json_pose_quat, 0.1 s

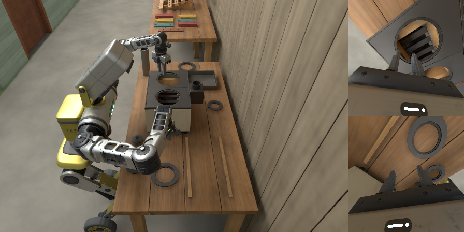R 360 -66 136, 0 1 -100, -52 -86 -1, 56. L 332 393 257, 1 -1 -100, 72 -70 1, 30. Base. Camera 404 -877 1065, 0 73 -68, 100 0 -1
{"right": {"position": [0.360, -0.066, 0.136], "rotation": [0.007, -0.963, 0.269, 0.001], "gripper": 0.056}, "left": {"position": [0.332, 0.393, 0.257], "rotation": [0.004, 0.922, 0.388, 0.002], "gripper": 0.030}, "base": [0.000, 0.000, 0.000]}

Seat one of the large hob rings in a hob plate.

{"right": {"position": [0.358, -0.110, 0.094], "rotation": [0.003, -0.946, 0.323, -0.001]}, "left": {"position": [0.331, 0.398, 0.256], "rotation": [0.003, 0.915, 0.403, 0.001]}}
